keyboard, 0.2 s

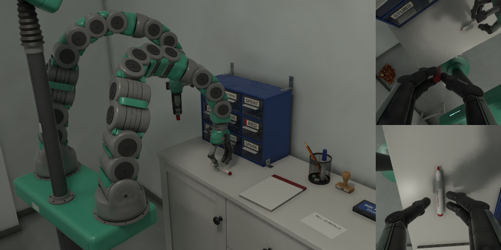R 97 777 1517, -1 100 -1, 79 1 61, 29, tips 0 -24 145, 12 23 147, -12 23 147. L -72 601 1654, 0 100 0, 8 0 -100, 3, tips 0 11 145, 12 -9 146, -12 -9 146. Camera 820, -2 37 93, 100 5 0

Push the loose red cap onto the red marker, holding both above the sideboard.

R> a1 f3 x1 L> x3
